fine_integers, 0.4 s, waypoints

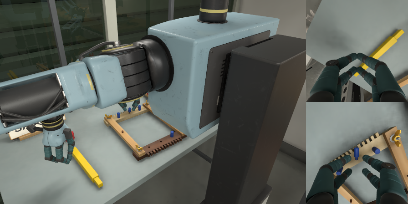R 526 -75 60, 0 0 -100, -61 -79 0, 24, tips 18 -20 131, 19 20 131, -19 20 131, -19 -20 131. L 335 325 107, 0 -1 -100, 64 -77 1, 0, tips 19 6 131, 19 -7 131, -19 -7 130, -19 6 130. Base. Camera -270 458 641, 65 -56 -50, -65 -76 1
52647,-7507,5961,29725,-10050,-4,2447,1842,-2037,13117,1857,2030,13149,-1857,2037,13125,-1857,-2026,13135,33492,32480,10697,29511,10595,23,0,1895,632,13057,1857,-680,13057,-1857,-674,13041,-1857,641,13043,0,0,0

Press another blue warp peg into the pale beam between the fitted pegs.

52685,-7429,3240,29732,-10046,8,2458,1839,-2043,13113,1857,2041,13144,-1857,2048,13119,-1857,-2037,13130,33489,32474,10697,29515,10596,24,0,1896,419,12941,1857,-316,12921,-1857,-450,12923,-1857,339,12901,-3,8,2
